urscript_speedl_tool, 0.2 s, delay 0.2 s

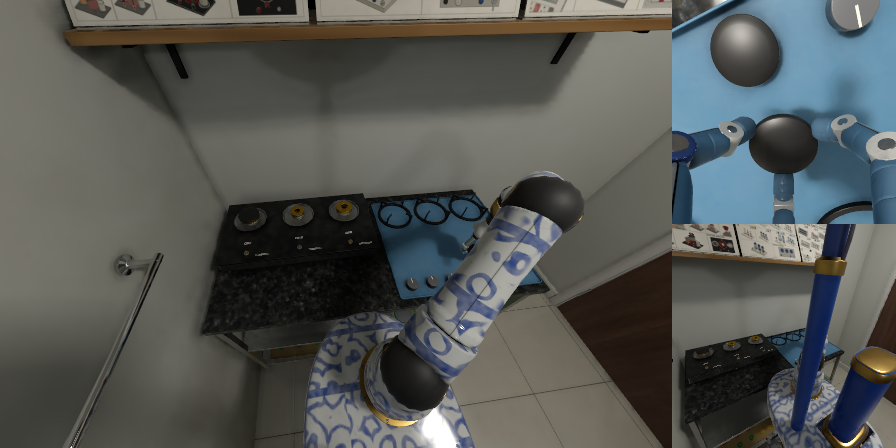R 503 681 460, 2 100 0, -70 1 71, 50, tips 0 -34 146, 28 16 146, -28 16 146. Base. Camera 761, 0 76 65, 100 0 0

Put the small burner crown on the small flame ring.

speedl(in_tool([0.143, 0.240, -0.042, -0.01, -0.01, 0.16]), a=5)
rq_move(192)
set_thumb([0.000, 0.000, 0.000])
set_index([0.000, 0.000, 0.000])
set_middle([0.000, 0.000, 0.000])
set_base([0.000, 0.000, 0.00])
